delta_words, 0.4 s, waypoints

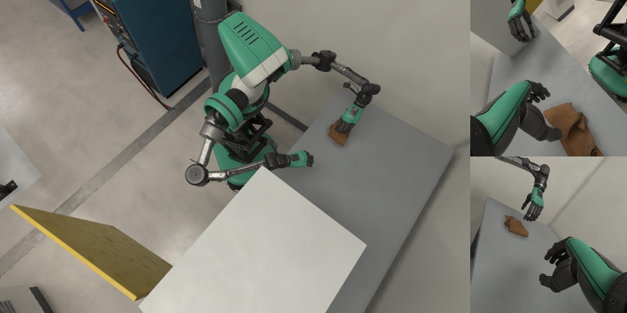R 278 1048 431, 41 91 10, 88 -42 21, 31, tips 15 24 124, 21 70 125, 4 70 125, -13 70 122, -28 72 109. L 518 1065 649, 8 99 9, 63 -12 77, 74, tips 15 -2 124, 21 -91 125, 4 -92 125, -13 -92 122, -27 -92 108. Base. Camera 1993, -5 91 40, 100 5 0

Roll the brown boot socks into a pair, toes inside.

R right 0t500500500i500500500m500500500r500500500l500500500 L left 1 down 54 near 9 tipaway 6 cw 3 tipright 5 open 17t500508500i500492500m500492500r500492500l500493498 B500500500
